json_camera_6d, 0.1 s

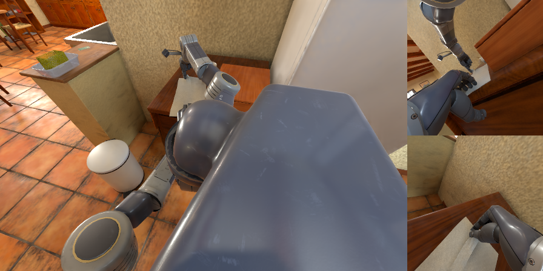R -107 -339 862, -1 62 79, -25 -76 60, 0, tips 15 42 126, 17 52 126, 6 45 63, -10 41 57, -22 41 51. L -50 -76 700, 1 0 100, -2 100 0, 65, tips 15 -7 124, 22 -87 125, 4 -87 125, -12 -87 121, -27 -89 109. Camera 473, 0 -65 -76
{"right": {"position": [-0.107, -0.339, 0.862], "rotation": [-0.968, 0.189, -0.164, -0.250, -0.763, 0.597], "gripper": 0.000, "thumb": [0.015, 0.042, 0.126], "index": [0.017, 0.052, 0.126], "middle": [0.006, 0.045, 0.063], "ring": [-0.010, 0.041, 0.057], "little": [-0.022, 0.041, 0.051]}, "left": {"position": [-0.050, -0.076, 0.700], "rotation": [1.000, 0.016, -0.013, -0.016, 1.000, 0.003], "gripper": 0.065, "thumb": [0.015, -0.007, 0.124], "index": [0.022, -0.087, 0.125], "middle": [0.004, -0.087, 0.125], "ring": [-0.012, -0.087, 0.121], "little": [-0.027, -0.089, 0.109]}}

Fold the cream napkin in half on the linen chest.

{"right": {"position": [-0.117, -0.348, 0.863], "rotation": [-0.968, 0.189, -0.163, -0.250, -0.762, 0.597], "gripper": 0.000, "thumb": [0.017, 0.069, 0.115], "index": [0.022, 0.027, 0.114], "middle": [0.006, 0.045, 0.063], "ring": [-0.010, 0.042, 0.056], "little": [-0.021, 0.041, 0.051]}, "left": {"position": [-0.049, -0.073, 0.704], "rotation": [1.000, 0.018, -0.014, -0.018, 1.000, -0.007], "gripper": 0.062, "thumb": [0.015, -0.008, 0.124], "index": [0.022, -0.084, 0.126], "middle": [0.004, -0.085, 0.125], "ring": [-0.012, -0.087, 0.121], "little": [-0.027, -0.088, 0.109]}}
